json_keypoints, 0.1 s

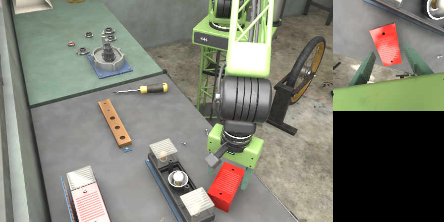R 943 305 983, 0 1 -100, -4 -100 -1, 74. Base. Camera 1406 380 1566, -68 -36 -64, -47 88 0
{"arm": {"points": [942.8, 303.9, 1102.9, 945.0, 351.3, 983.2, 941.3, 257.7, 982.7]}, "base": [0.0, 0.0, 0.000]}

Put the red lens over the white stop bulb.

{"arm": {"points": [942.9, 303.9, 1100.9, 944.9, 351.3, 981.2, 941.4, 257.7, 980.7]}}
